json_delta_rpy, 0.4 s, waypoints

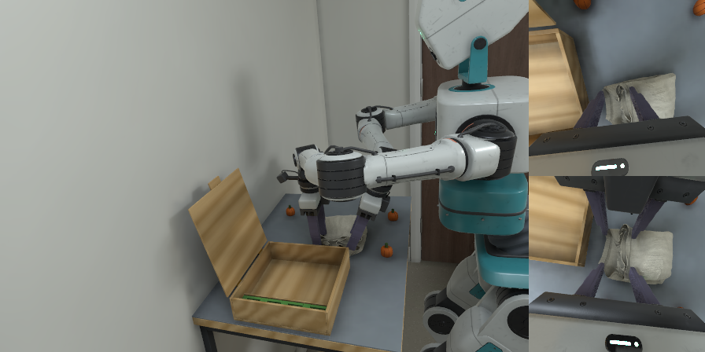R 352 137 44, 39 -6 -92, 5 -99 9, 59. L 448 148 41, -1 -11 -99, 7 -99 11, 59. Base. Camera 125 1075 609, 43 -84 -34, -90 -40 -14

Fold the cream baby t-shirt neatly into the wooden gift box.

{"right": {"position": {"x": 0.2, "y": 3.8, "z": -17.0}, "rotation": {"roll": -0.1, "pitch": 0.5, "yaw": -1.2}}, "left": {"position": {"x": 0.5, "y": 3.2, "z": -17.1}, "rotation": {"roll": -0.1, "pitch": 1.1, "yaw": -0.4}, "grip": 0.44}}
